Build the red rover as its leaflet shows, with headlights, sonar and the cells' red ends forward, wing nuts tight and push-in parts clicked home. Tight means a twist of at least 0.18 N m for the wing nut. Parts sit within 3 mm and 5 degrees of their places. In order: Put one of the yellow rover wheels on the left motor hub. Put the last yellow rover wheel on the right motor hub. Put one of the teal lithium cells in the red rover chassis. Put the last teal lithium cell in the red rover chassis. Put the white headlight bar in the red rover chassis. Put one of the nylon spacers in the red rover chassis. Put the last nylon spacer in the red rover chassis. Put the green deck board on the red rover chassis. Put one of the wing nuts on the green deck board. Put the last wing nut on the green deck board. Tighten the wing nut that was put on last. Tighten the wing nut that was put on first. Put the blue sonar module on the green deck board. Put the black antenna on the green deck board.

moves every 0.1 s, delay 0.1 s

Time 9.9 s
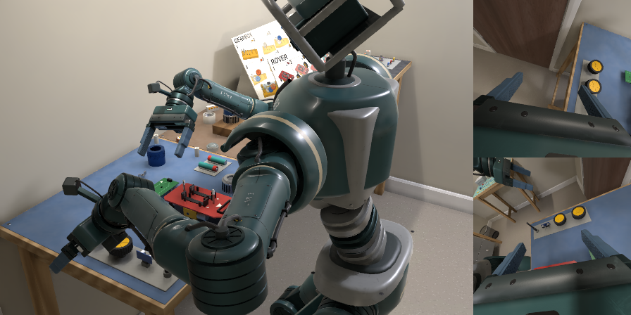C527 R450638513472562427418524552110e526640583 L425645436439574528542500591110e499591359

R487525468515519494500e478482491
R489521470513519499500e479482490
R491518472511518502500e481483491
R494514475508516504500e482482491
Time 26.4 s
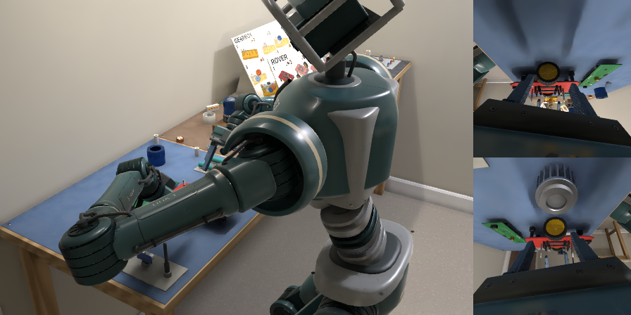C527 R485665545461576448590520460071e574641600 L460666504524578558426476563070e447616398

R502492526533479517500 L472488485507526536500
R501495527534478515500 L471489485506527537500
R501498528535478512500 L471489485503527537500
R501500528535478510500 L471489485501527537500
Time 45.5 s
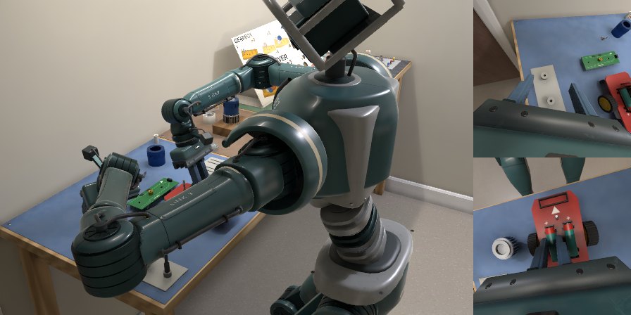C527 R477667526531594482449500414017e515606587 L424652483462575555582500557070e459603379

R500505500
R500506500
R500507500
R500509500
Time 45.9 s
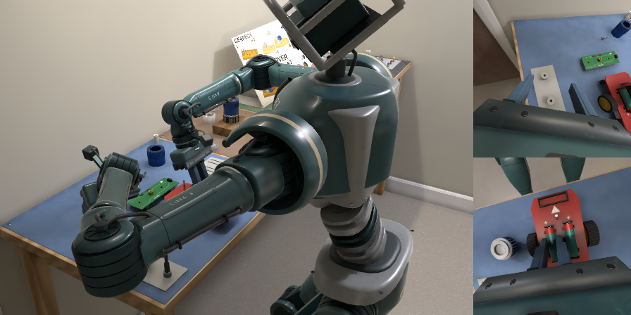C527 R477668526531594482449500414017e515606587 L424652483462574555582500557070e459603379

R500508500
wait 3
R500502500
R500499500
hold
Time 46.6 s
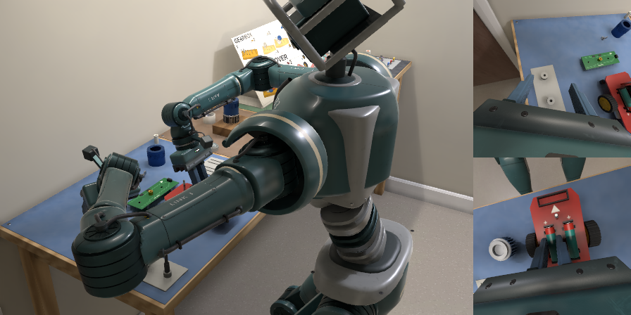C527 R477669526531593482449500414017e515607587 L424653483462574555582500557070e459603379

hold
hold
R500500500500499501515
R500501500500499501509
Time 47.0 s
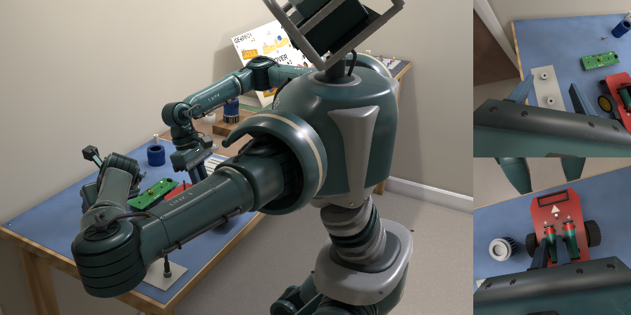C527 R477669526531593482449500414017e515607587 L424652483462575555582500557070e459603379

hold
hold
hold
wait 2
R498485503502504500500 L505486499
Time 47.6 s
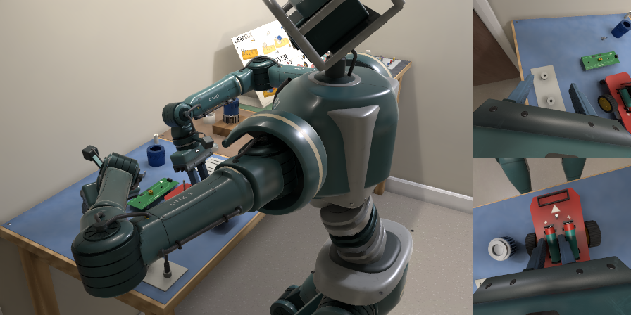C527 R477670526530594483450500413026e515607587 L424652483462575555582500557070e459603379

R496471507504510502500 L510470498
R499464513507523505500 L515455497
R504467519510536508500e525470522 L518448496e503494497
R508468524510543510500 L519445496501501500500e503492497
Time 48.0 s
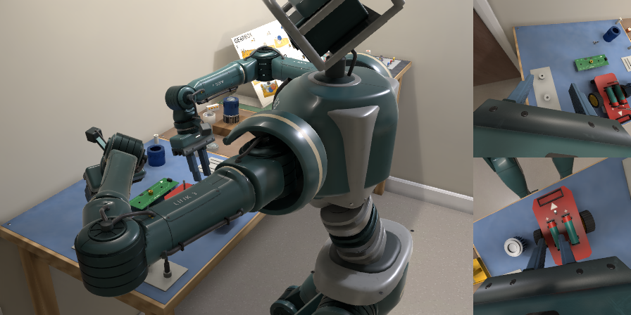C527 R477659530522596484431503427026e517601590 L428639482462574555582500557070e461601378

R510468525508544510500 L520445496
R511468526505545511500 L518448497
R512469527503545511500 L516454497
R512468528500545512500 L513463498
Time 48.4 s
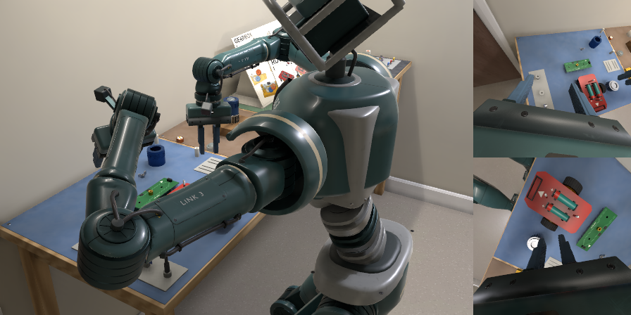C527 R481645541497599488402495483026e532589600 L436617481462574555583500556070e461598377

R512467529498545513500 L510472499
R513468529495544513500 L505485500
R513468529493544513500 L501494500
R513468529490543515500e553495505
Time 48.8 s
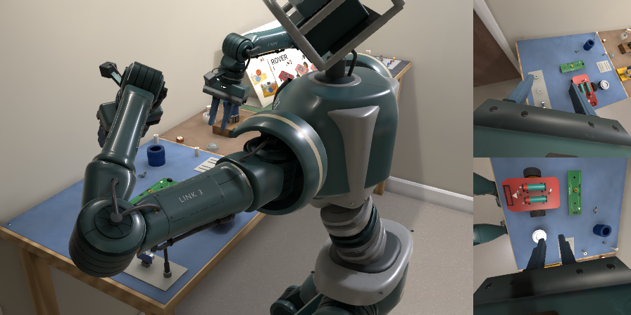C527 R485632553473596494413478545026e552585608 L439607480462574555583500556070e459595380

R514468528488542516500e554500503 Le502497499
R514469528485541516500e551506500
R513469528483539516500
R512472526482536516500
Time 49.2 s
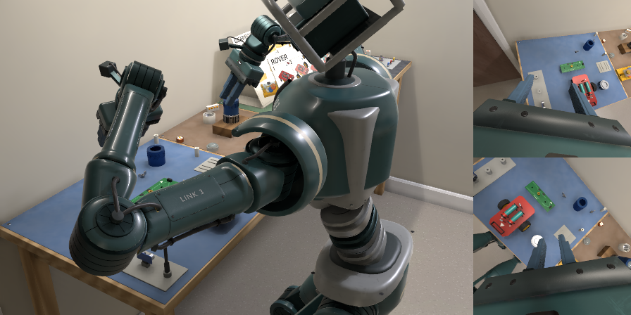C527 R491619565450587500461478589026e574585610 L439607480462574555583500556070e459594379

R511475523483532516500
R509480519486525513500
R507485514489517510500
R504492507494509505500
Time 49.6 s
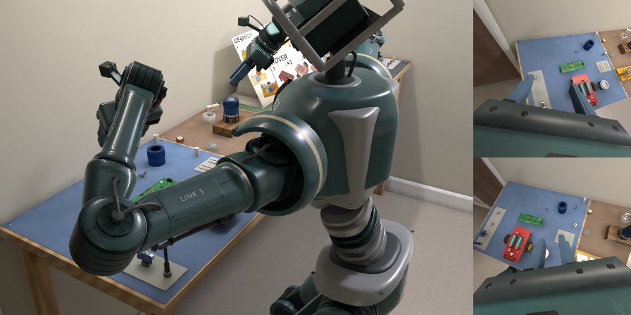C527 R494609574435576505504497600026e591590608 L439607480462574555583500556070e459594379

hold
R499500500500500500500
R499500500
hold
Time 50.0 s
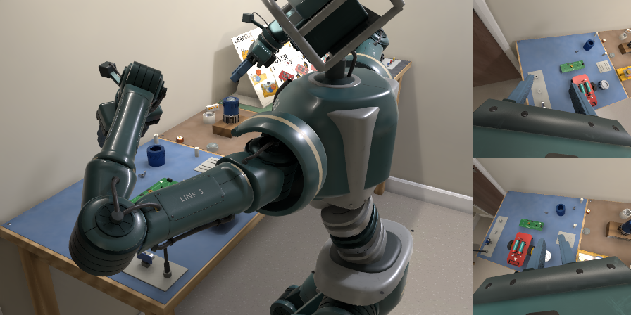C527 R495608575433574506509501600026e594591607 L439607480462574555583500556070e459594379

B500497499
B500493496
B500488493
B501483490
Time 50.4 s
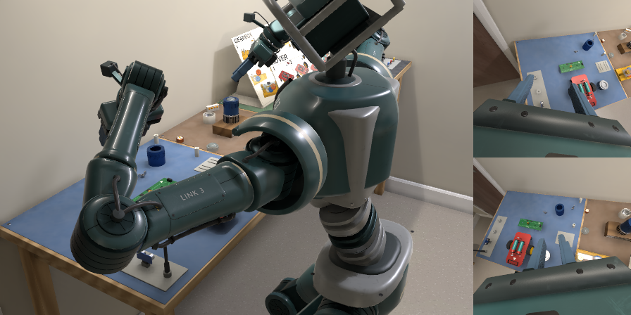C527 R496608577433574506510500600026e595591608 L440608482462574556583500556070e460594381

B501478488
B502474486
B502471484
B502468482
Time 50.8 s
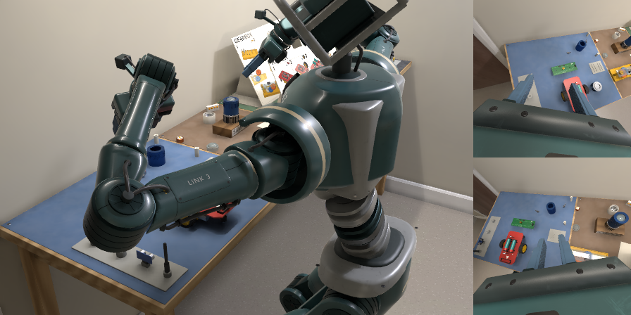C527 R505608588433574509513500599026e603591614 L445607495464574557585500553070e460594391

B501465481
B502463480
B502462479
B502461478
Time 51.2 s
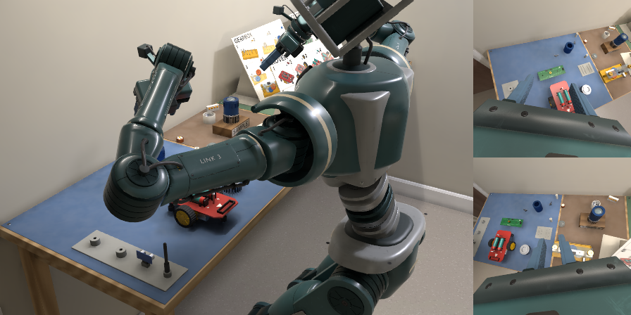C527 R518608604434574512519501598026e617591624 L453607514467574559588500548070e462594409

R500500500 B502461478
B502462479
B502464480
B501466481
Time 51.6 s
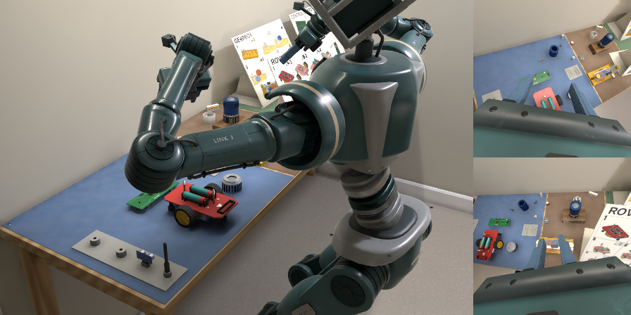C527 R533608620435574516525501597026e634591634 L463607535471574561591500542070e466594430

B501469482
B501472484
B502475486
B502480489
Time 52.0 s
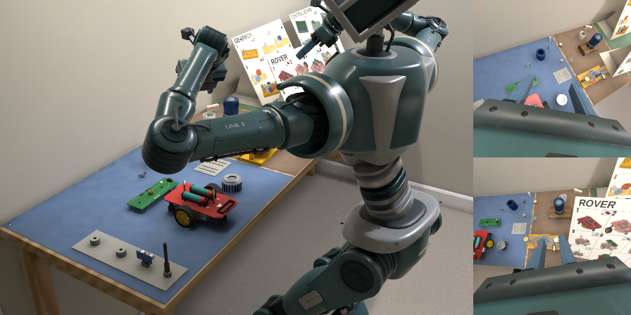C527 R546608632436574520530501595026e648591641 L472607550474574562593500538070e470594446

B501485492
B500490494
B500495497
B501497498
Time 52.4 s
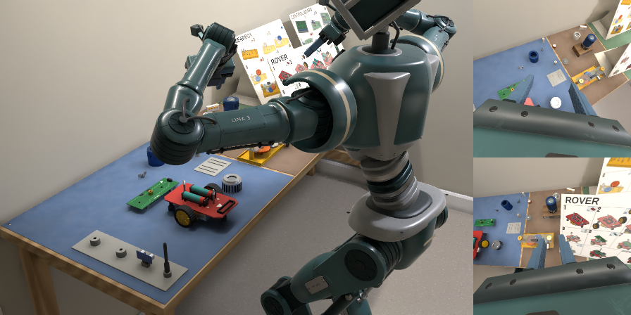C527 R553608637436574521532501595026e656591645 L476607557476574563593501536070e472594454

B503495497
B505489493
B507483490
B510478486
